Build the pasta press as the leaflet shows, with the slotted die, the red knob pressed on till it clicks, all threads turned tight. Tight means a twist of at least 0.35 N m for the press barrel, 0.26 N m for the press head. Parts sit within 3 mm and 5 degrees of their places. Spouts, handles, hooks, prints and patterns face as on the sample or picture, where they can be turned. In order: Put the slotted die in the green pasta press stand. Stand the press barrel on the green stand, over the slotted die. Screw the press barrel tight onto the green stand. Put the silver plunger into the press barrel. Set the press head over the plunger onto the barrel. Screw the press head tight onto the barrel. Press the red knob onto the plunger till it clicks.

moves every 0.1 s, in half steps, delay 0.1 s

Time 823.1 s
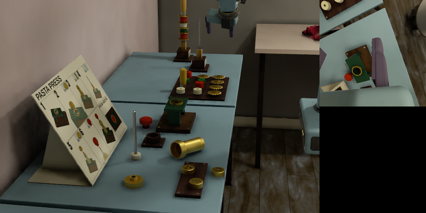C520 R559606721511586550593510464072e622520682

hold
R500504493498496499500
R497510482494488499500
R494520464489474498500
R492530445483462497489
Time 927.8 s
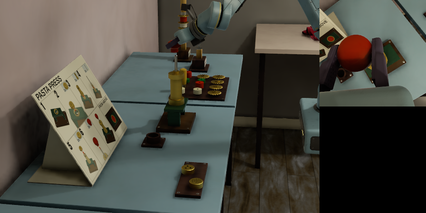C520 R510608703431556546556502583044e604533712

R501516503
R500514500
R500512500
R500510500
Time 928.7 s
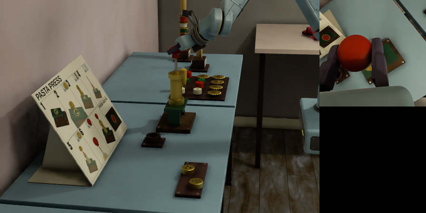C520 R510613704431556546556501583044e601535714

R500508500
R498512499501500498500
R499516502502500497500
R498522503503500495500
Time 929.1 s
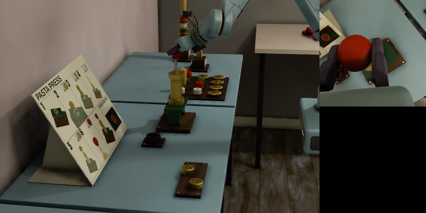C520 R510614704431555546556501583044e600535714

R498526503
hold
R498522503
R499514502500500496500e495506508
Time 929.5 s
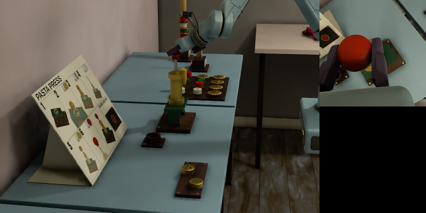C520 R510614704430555546556501583044e600536714

R502500501499500497500e506500506
R502482501
R500462500498500499500
R501458498
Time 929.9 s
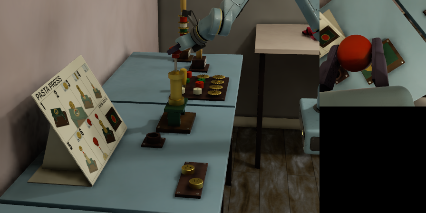C520 R510612704431556546556501583044e601535714

R500470500
R500486500
R500494500
hold
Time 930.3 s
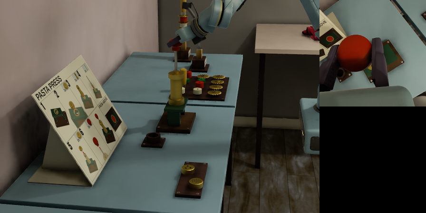C520 R510607704431556546556501583044e605532711

hold
R500506500
R500512500
R500522500
R500528500e480514513
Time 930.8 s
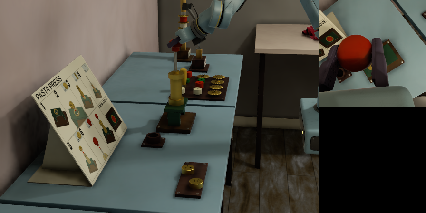C520 R510608704431556546556501583044e605532712

R500530500
R500524500
R501516498
R500510500500500500514
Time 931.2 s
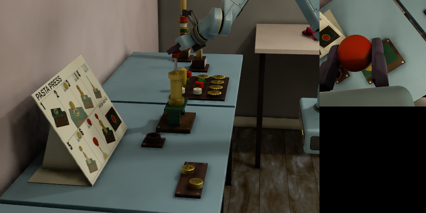C520 R510614704431556546556501583044e601535714

hold
hold
hold
hold
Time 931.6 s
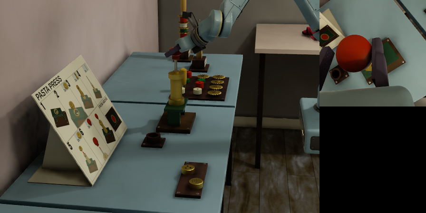C520 R510615704431556546556501583058e600535714

R503498499
R508496498
R520488494
R531478489500500500514
R544468478
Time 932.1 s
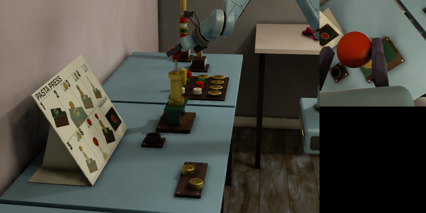C520 R512614703431556546556501583058e602534713

R553464467e557462462
R563462459e565460453
R564464458e568462444
R552472466e557470451
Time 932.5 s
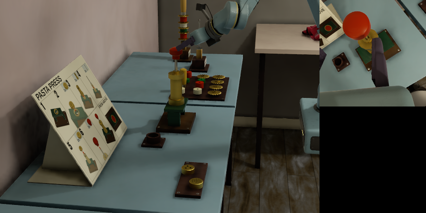C520 R524606696431556546556501583072e614526704

R533484478
R515494491
hold
hold
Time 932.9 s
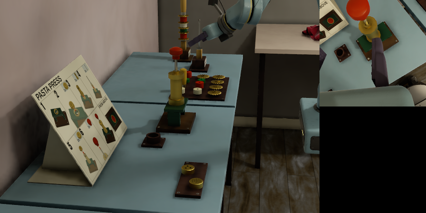C520 R532602691431556546556501583072e623521696

hold
hold
hold
hold
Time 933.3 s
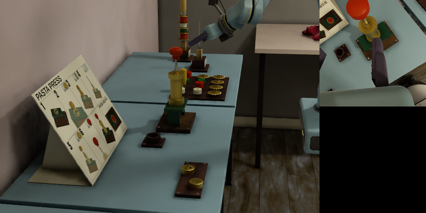C520 R532602691431556546556501583072e623521696

hold
hold
hold
hold
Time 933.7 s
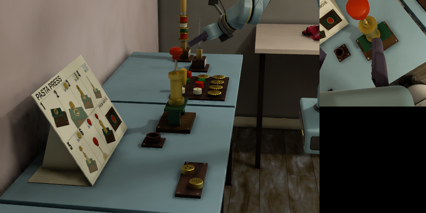C520 R532602691431556546556501583072e623521696

done
